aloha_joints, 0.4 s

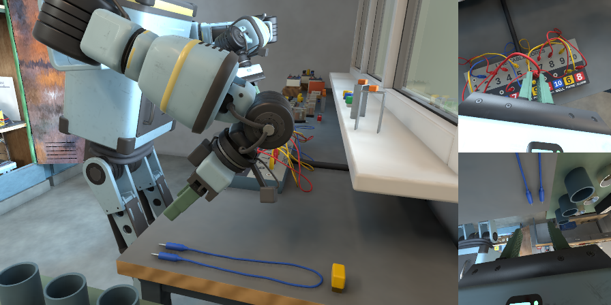R joints 107 59 -120 74 107 -107 6, 355 -505 97, -68 -3 -73, 7 -100 -3, 52. L joints 109 15 -99 121 61 -80 79, 399 -25 179, 47 -16 -87, -49 -86 -11, 11. Torso joints 494. Base. Camera 559 -946 347, -25 92 -32, 96 26 2
[1.910, 0.260, -1.725, 2.106, 1.068, -1.402, 1.380, 0.10, 1.870, 1.036, -2.100, 1.283, 1.865, -1.876, 0.110, 0.47, 0.494, 0.000, 0.000, 0.000]

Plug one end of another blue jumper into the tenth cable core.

[1.746, 0.163, -1.861, 2.114, 0.677, -1.417, 1.700, 0.00, 1.699, 0.899, -2.144, 0.994, 1.886, -1.887, -0.020, 0.47, 0.495, 0.000, 0.000, 0.000]
